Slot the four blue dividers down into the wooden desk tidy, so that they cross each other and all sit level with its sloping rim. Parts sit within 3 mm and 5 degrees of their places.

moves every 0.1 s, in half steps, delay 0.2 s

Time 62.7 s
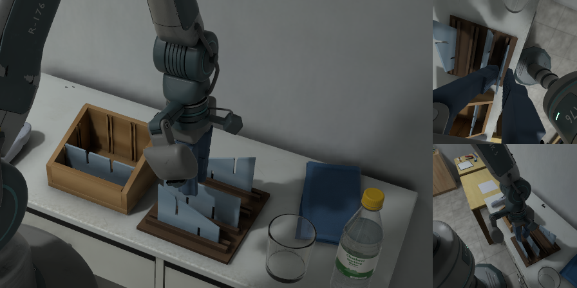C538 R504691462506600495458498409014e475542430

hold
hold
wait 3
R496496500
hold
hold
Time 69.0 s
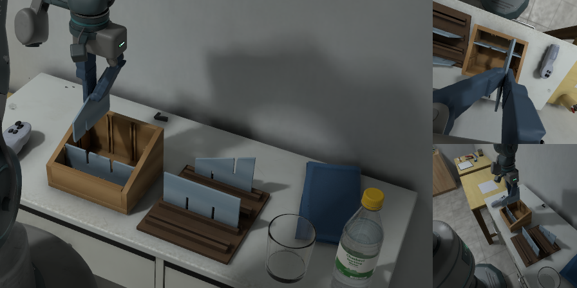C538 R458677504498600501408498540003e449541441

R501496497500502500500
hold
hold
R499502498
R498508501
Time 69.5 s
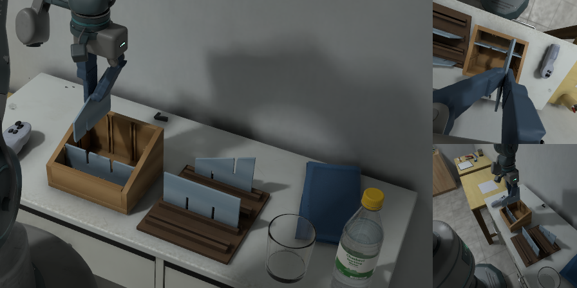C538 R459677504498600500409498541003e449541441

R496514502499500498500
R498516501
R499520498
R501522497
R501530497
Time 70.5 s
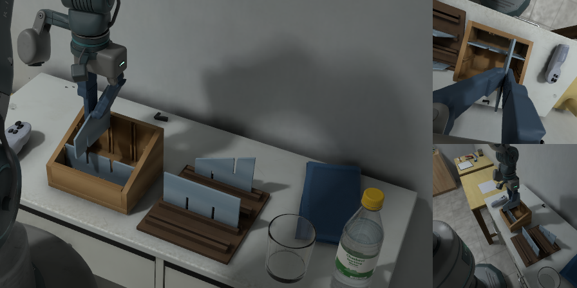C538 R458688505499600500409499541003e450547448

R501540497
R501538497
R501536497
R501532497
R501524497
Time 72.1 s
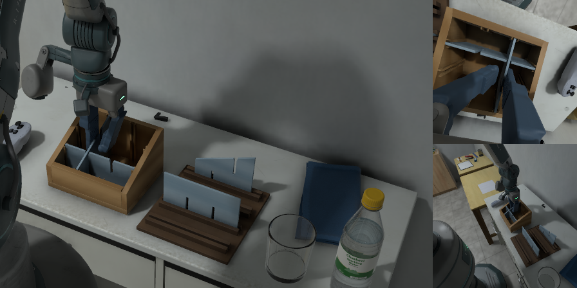C538 R458705505499600500409499540014e451557458

hold
hold
R499472498
R499446498500502500500
R512418497500508500500
R530412493500514500500
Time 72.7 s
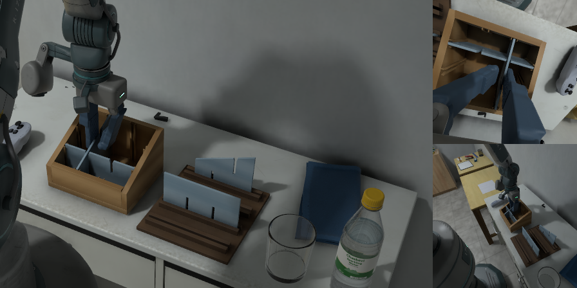C538 R458701505499600500409499541014e451556457

R558434492501526502500
R578466490499536503500
R590490488498540501500
R590496488500542500500
R590498486502542499500
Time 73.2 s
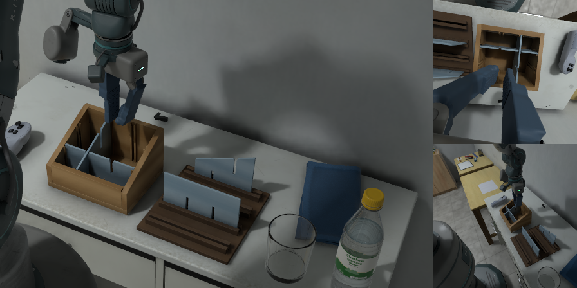C538 R470687504498600500419498558014e455547447

R589498485501542499500
R587498487499540499500
R587498489498540499500
R589498490501542498500
R587498488501542498500
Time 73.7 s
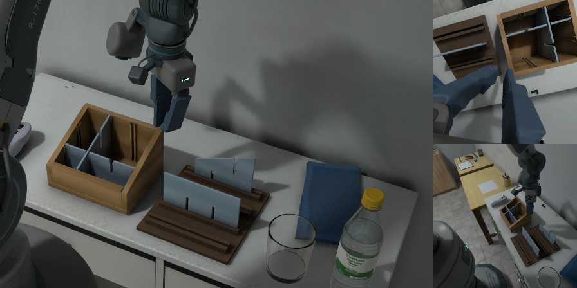C538 R493687501498600501445498584014e467548445

R585500488501542498500
R578502490501540498500
R560504491501540498500
R539506494500542500500
R523506496500542498500
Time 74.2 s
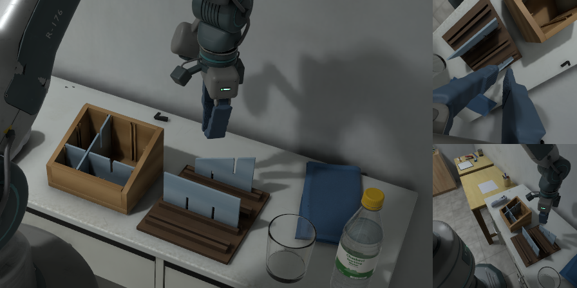C538 R514687498499600502479498598014e478552443

R514508498500540498500
R512508496500540498500
R510508498500542500500
R506508497500542500500
R502508500502538500500
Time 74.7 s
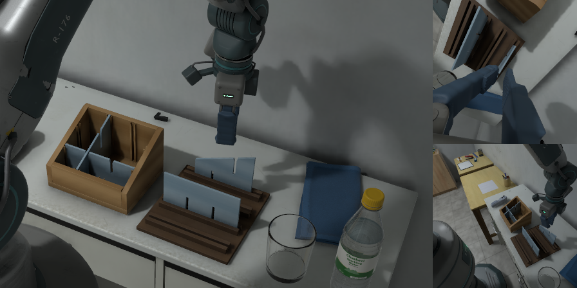C538 R520690498500600502515498599014e482555443

R499508498501530498500
R499504498499522498500
R497500499500512500500
hold
hold
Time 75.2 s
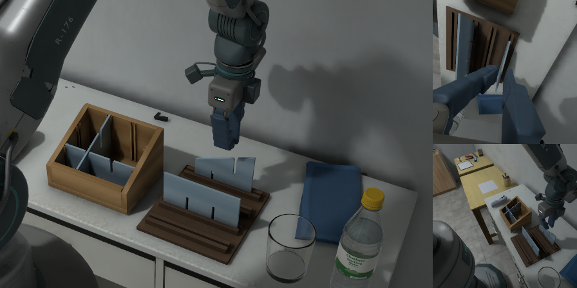C538 R521692497501600502542498591014e483556444

R499498498
hold
R497498499
R496498500
hold
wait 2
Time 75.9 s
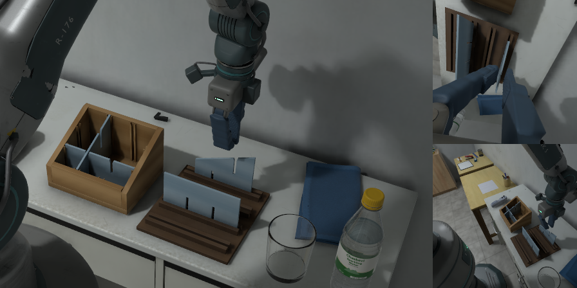C538 R520692498501600502542498591014e483556444

R503518497499500498500
R504540494
R504554494497498499500
R501550497
R498540496
R495528494
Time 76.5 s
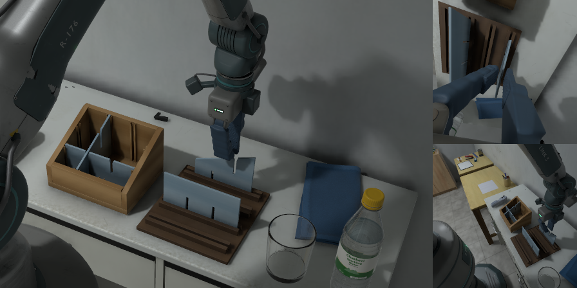C538 R521699497501600501542498591014e485560447

R496512495
hold
hold
R497498499500500500486
hold
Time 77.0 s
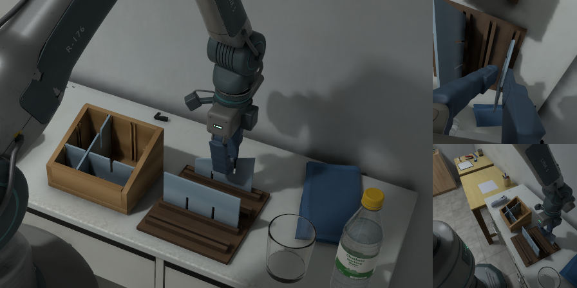C538 R521706496502600501541498591014e487564450

hold
R499498498
hold
hold
R497472499
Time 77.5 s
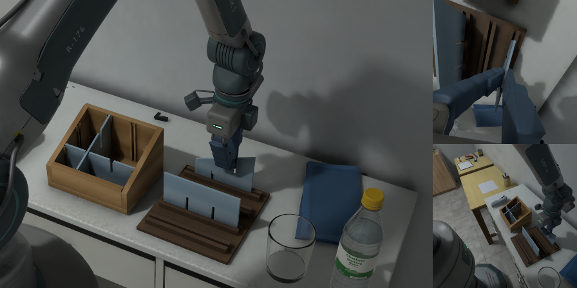C538 R521706496501600501541499591003e487564450

R497444499
R497412499502494499500
R497398497500484500500
R493394499500474500500
R485406499498464501500
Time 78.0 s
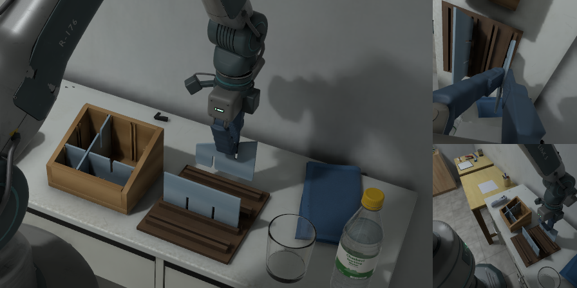C538 R521694497502600502539498592003e484558446

R462424500500460500500
R441442503500458500500
R421466502500460500500
R412486503498458500500
R408498503500458502500
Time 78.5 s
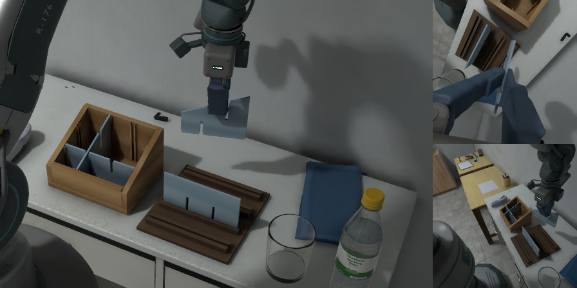C538 R513675497502600502507498600003e475546437

R408498504500460502500
R409498503500460502500
R410498503500460500500
R413500502500458500500
R419500502501458503500
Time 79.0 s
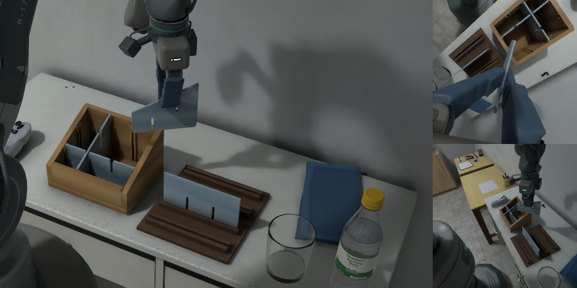C538 R490674498501600502471498596003e464541436

R437500499501458503500
R459500501501460503500
R474502500499460502500
R480504500500460500500
R483504499500460500500
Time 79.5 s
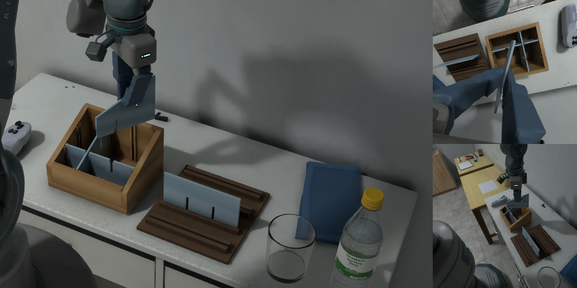C538 R474675499499600502439498579003e456539436

R486504497500460500500
R487504498500460500500
R492506499500460500500
R494504499500468500500
R497504499501478502500
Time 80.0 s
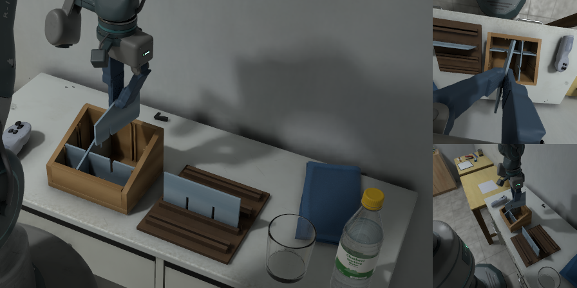C538 R470676499498600501415498553003e454540437

hold
hold
R500496496500500500500
hold
hold
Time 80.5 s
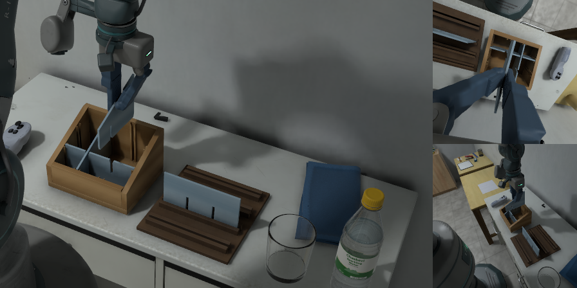C538 R470678499497600501409497541003e454541438

hold
R499504498499500498500
R500508496499498498500
R500514496501498497500
R500516496
R499520498
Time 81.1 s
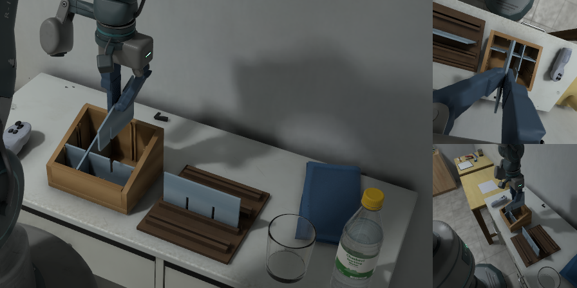C538 R470678499498600501409498540003e454541439

R499524498
R501530497
R501534497
R501538497
R499540498
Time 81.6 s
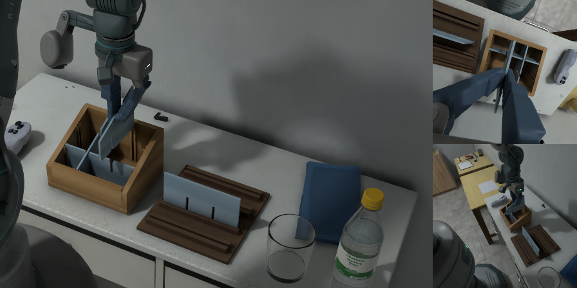C538 R470684499499600501408498540003e455544442

R499540498
R499538498
R501538497
R501538497
R501536497
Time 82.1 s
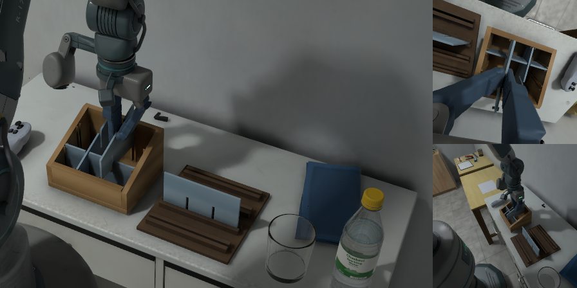C538 R470695499499600501408498540003e457549449

R499532498499500498500
R501524497
R501516497
R501506497
hold
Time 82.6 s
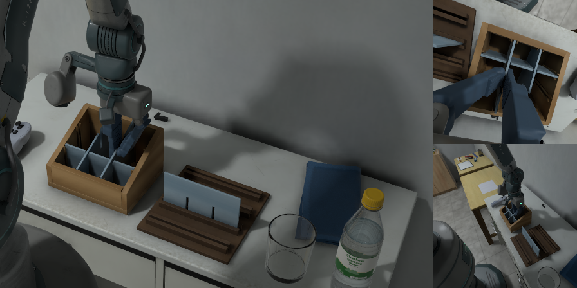C538 R470704499499600501408499540003e458555455

hold
R499502498500500500510
R499500498500500500508
hold
hold
hold
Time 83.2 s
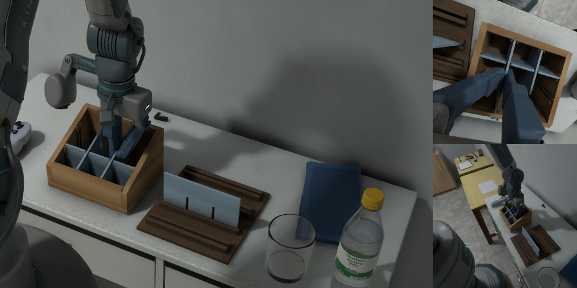C538 R470705499499600501408499540008e458555455

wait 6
R501496497
hold
hold
hold
R499472498
R499446498
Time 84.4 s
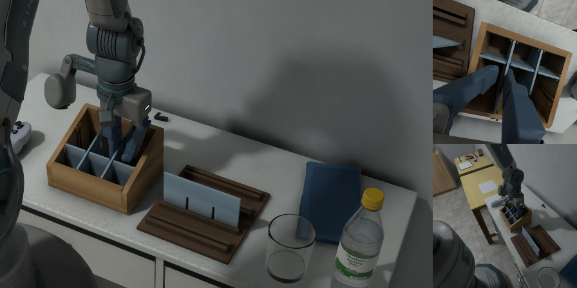C538 R470705499499600501408499540014e458555455

R508418492500506500500
R520414485500516500500
R536434477501528502500
R549464469501536502500
R558486465500540500500
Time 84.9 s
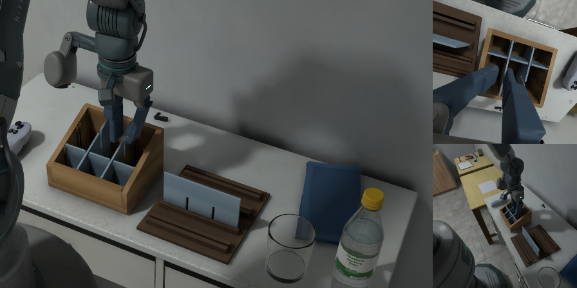C538 R471691498500600501410499545014e457547446

R561494465500542500500
R558498463500542500500
R559498464500542500500
R559498462499540499500
R559498463498540499500
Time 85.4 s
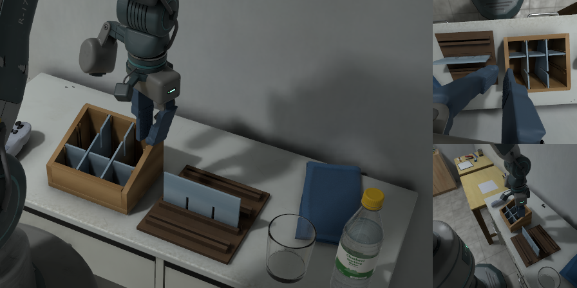C538 R485687490499600502431498572014e464543439

R559500463500542500500
R557500465500542500500
R551502466500542500500
R545506471498540499500
R533508478498540499500
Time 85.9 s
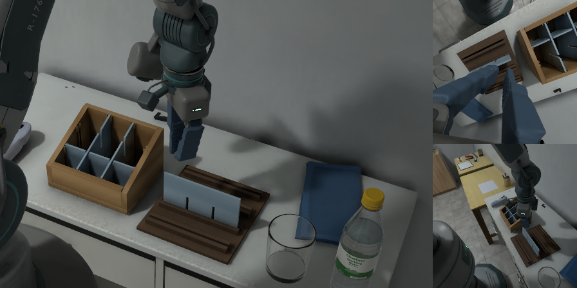C538 R500687481499600502461498592014e472543434

R522508485500542500500
R514508490500542498500
R511508491500542498500
R508510492500540500500
R506510494500540500500
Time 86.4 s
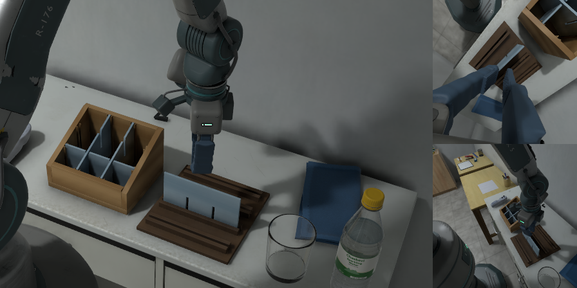C538 R508689476500600502497498600014e477545433

R502510496500540500500
R500508498500540500500
R499506498502532499500
R499504498502522499500
hold
